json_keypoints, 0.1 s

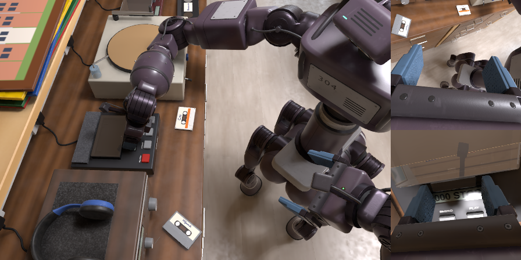R 650 -410 71, 24 -24 -94, -71 -71 0, 74. L 554 90 380, -5 -81 -58, -94 -17 31, 94. Camera 853 118 892, -38 -41 -83, -73 68 0
{"right": {"points": [620.7, -381.3, 183.6, 683.2, -376.9, 71.0, 616.6, -443.2, 70.7]}, "left": {"points": [559.1, 187.1, 449.4, 500.1, 80.3, 397.0, 606.9, 99.2, 362.1]}}

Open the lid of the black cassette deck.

{"right": {"points": [620.4, -381.0, 183.8, 676.2, -383.4, 71.2, 623.1, -436.4, 70.9]}, "left": {"points": [559.2, 186.9, 449.3, 500.1, 80.1, 396.9, 607.0, 98.9, 362.0]}}
